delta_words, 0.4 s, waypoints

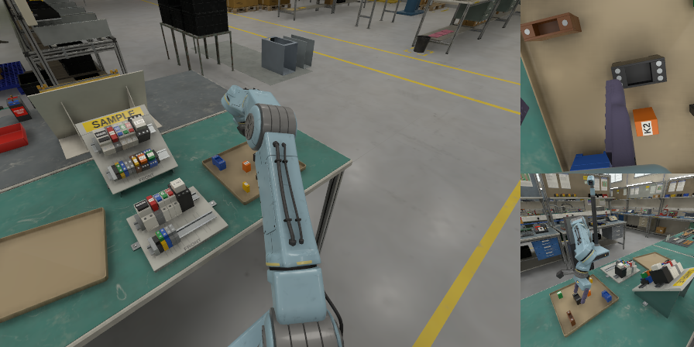R -16 544 833, 32 91 26, 64 0 -77, 71. Base. Camera 653, 0 66 75, 100 0 0

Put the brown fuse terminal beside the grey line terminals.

R right 29 down 29 away 54 tipaway 1 tipright 1 close 1 B500501500
